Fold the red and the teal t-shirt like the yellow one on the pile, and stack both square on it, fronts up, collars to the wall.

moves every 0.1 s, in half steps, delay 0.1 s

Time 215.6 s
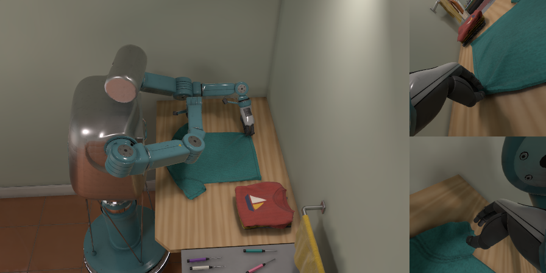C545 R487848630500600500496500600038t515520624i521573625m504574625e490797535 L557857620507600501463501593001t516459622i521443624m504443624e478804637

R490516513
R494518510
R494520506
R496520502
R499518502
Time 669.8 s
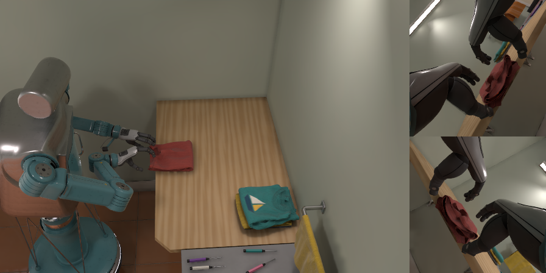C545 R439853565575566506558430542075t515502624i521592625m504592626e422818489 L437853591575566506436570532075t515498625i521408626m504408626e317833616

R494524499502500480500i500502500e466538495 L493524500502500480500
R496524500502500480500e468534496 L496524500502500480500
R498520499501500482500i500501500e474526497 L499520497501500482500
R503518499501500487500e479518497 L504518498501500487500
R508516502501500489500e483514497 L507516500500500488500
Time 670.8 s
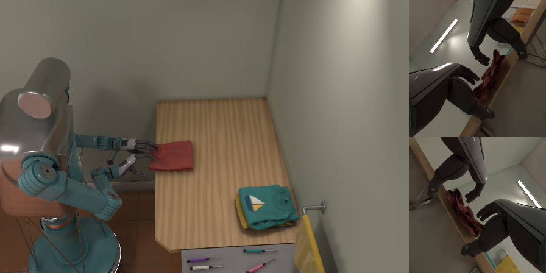C545 R442861565589545507539417541080t515499624i521594625m504594626e411828488 L440861590589545507455583534079t515501625i522406626m504407626e319838593

L500500500500500500500
hold
hold
R501496498 L502496504
R504492498501500498500e498504492 L504492505501500498500
R506488497500500496500e495506488 L506490506
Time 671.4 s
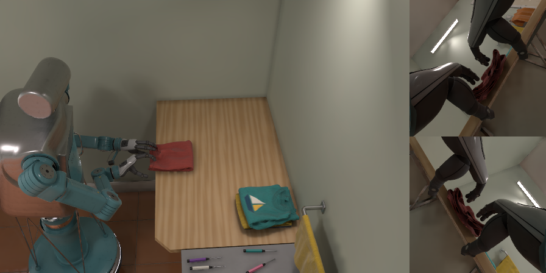C545 R442861565589545507539417541080t515499624i521594625m504594626e411829488 L440861590589545507455583534079t515501625i522406626m504407626e319838593

R509490496e495506488 L508490507500500496500
R510492499500500496500e496506491 L509490508
R512494500e497506494 L510494506499500497500t500499500
R513496498 L513498505501500498500t500496501m500501500
R514498499501500498500 L514500503501500498500t500499500m500500499
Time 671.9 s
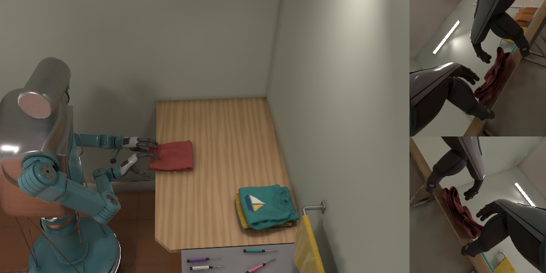C545 R445858564590542507536416541080t515499624i521594625m504594626e410830485 L443859592590543507458584534079t515501625i522406626m504407626e322839594

R516500500t500501500i500499500 L514500503501500498500t500497500m500501499
R515500502501500498500 L515500502t500491500i499505500m500503499
R513500501 L515500502t501482500i499511501m500506500
R512500500499500497500t500502500i500498500m500497500 L512500502499500497500t500501499i500502499m500501500
R507502500t500503500m500499499 L506502501t500506499
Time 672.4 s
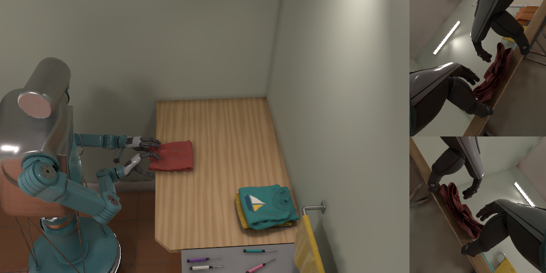C545 R449858564591541507535415540079t515500624i521593625m504594626e411829485 L447858593591542507459584535061t516488625i521413627m504411625e325841595

R502504501500500500500t500509501i500494501m500497500 L500504500500500500500t499508499i500497499m500500501
R499504502t500503500i500497500m500497500 L498504499499500502500m500501500
R497504501501500503500t500505500i500496500 L498504499t500498500i500503500m500503500
R498506499t500499499i500501499 L498506499499500502500t500496500m500501499
Rt500503500i500496500m500495500 L498506499t501490500i500506500m500502500
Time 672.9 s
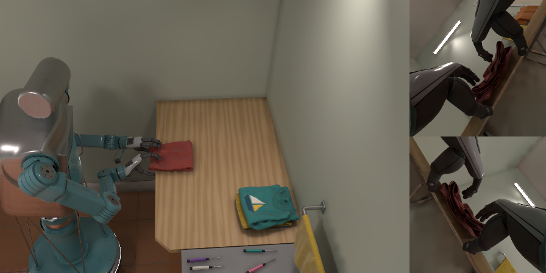C545 R449859565591542507536416540067t515507625i521588626m504590625e410830486 L447859593591541507459585534068t515495624i521412625m504411625e325841594

R500506500502502501500i500498500m500498500 L498506499499500502500t500497500i500503500m500504500
Rt500509500i500494500m500496500 L500504500t500494500i500504500m500503500
R497504501t500504500m500496500 L500504500t499500500
R497504501i500498500m500498500 L500504500499500502500t500497500i500504500m500505500
R498506499t500508499i500493499m500495499 L498504499
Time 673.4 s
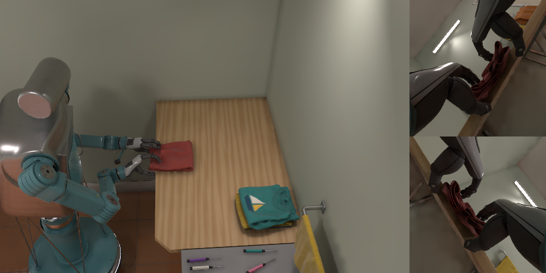C545 R449861564590542507536415539056t515512625i521583625m504584625e409830486 L447861593590542507458584534057t515488624i521417625m504415625e325841594

R500506500501500503500t500503500i500495500m500496500 L498504499t500496500i500505500m500505500
R500504500t500503500m500495500 L498506499499498502500t500499500i500501500m500500501
R500504500t500501500m500499500 L500506500t500494500i500504500m500501500
R497504501t500509499i500495500m500498500 L500504500t500499500i500502500m500502500
R497504501502500501500t500504500m500496500 L500504500t500496500i500505500m500505500
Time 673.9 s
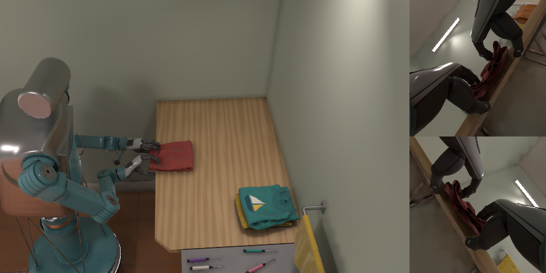C545 R449862564590543507538416539047t515517624i521578625m504580625e409830486 L446862592590544507456584532048t515484624i521422625m504419625e325841594

R500504500i500496500m500495500 L498504499t500497500i500504500m500505500
R500504500m500495500 L498504499499500502500m500505500
Rt500504500i500497500m500499500 Lt500496500i500503500m500501500
Rt501511498i500493499m500499499 Lt500490498i500507499m500503499
R500502500t500499500i500499500m500499500 Lt500498500i500502500m500501500
